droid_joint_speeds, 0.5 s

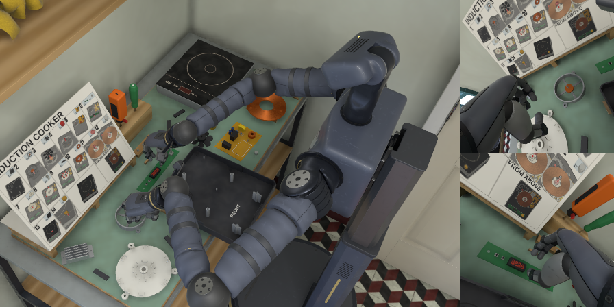R joints 67 -3 -87 68 31 -77 80, 588 111 899, -1 0 -100, 100 -5 -1, 24, tips 15 27 125, 24 66 126, 6 66 125, -10 40 66, -22 39 60. L joints 55 76 -69 124 40 -71 70, 478 351 968, -2 5 -100, -96 -26 0, 13, tips 17 -27 106, 18 -67 108, 6 -43 74, -10 -40 66, -21 -39 60. Torso joints 756. Base. Camera -16 934 2253, 24 -57 -79, -87 -48 8

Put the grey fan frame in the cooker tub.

[-0.07, -0.09, -0.06, -0.19, -0.05, 0.13, 0.03, 0.75, 0.000, 0.000, 0.000, 0.000, 0.000, 0.000, 0.000, 0.000, 0.000, 0.000, 0.000, 0.000, 0.000, 0.000, 0.000, -0.12, 0.40, -0.02, -0.07, 0.11, 0.46, -0.04, 0.87, 0.000, 0.000, 0.000, 0.000, 0.000, 0.000, 0.000, 0.000, 0.000, 0.000, 0.000, 0.000, 0.000, 0.000, 0.000, 0.002, 0.000, 0.000, 0.000]
